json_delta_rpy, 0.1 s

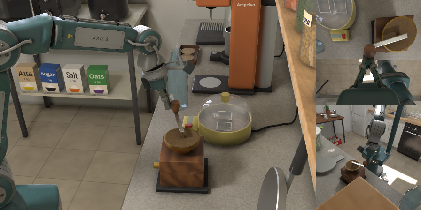R 471 217 183, 26 -1 -97, -6 -100 -1, 0. Base. Camera 522 -755 783, -7 85 -52, 100 5 -5

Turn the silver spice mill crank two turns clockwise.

{"arm": {"position": {"x": 21.5, "y": -0.6, "z": 0.4}}}
